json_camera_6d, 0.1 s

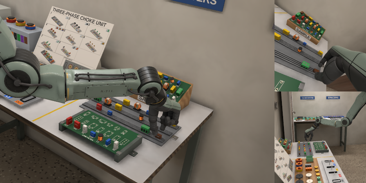R 77 131 1052, -9 88 47, 67 -29 68, 11, tips 19 35 148, 20 78 150, 8 53 90, -13 49 79. Base. Camera 628, 12 -89 -45
{"arm": {"position": [0.077, 0.131, 1.052], "rotation": [-0.737, -0.375, 0.563, 0.670, -0.293, 0.682], "gripper": 0.011, "thumb": [0.019, 0.035, 0.148], "index": [0.020, 0.078, 0.150], "middle": [0.008, 0.053, 0.090], "ring": [-0.013, 0.049, 0.079]}, "base": [0.000, 0.000, 0.000]}

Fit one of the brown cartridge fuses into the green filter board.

{"arm": {"position": [0.079, 0.136, 1.057], "rotation": [-0.753, -0.375, 0.540, 0.650, -0.303, 0.697], "gripper": 0.011, "thumb": [0.020, 0.035, 0.148], "index": [0.020, 0.078, 0.150], "middle": [0.008, 0.053, 0.090], "ring": [-0.013, 0.049, 0.079]}, "base": [0.000, 0.000, 0.000]}
